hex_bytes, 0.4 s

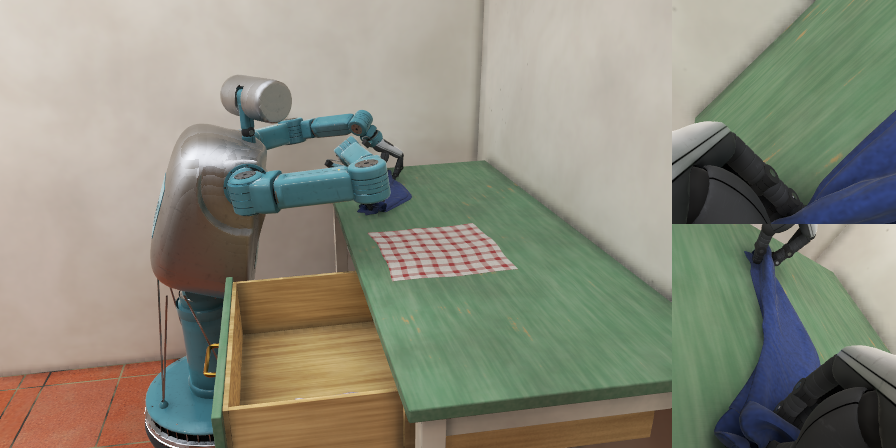R 85 634 1726, 1 100 1, 71 -2 70, 6, tips 16 38 125, 21 59 126, 4 58 125. L 171 635 2012, 1 100 0, -99 1 -17, 8, tips 16 -26 124, 21 -48 125, 4 -49 125. Base. Camera 1451, -2 37 93, 100 4 0

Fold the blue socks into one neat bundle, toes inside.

8038007F8800800800FFF7FF8368018017DE7FF7FF7F47FF7FD80280B800800800FFF82866E7747DE8ED78A80C85A7B9800800800
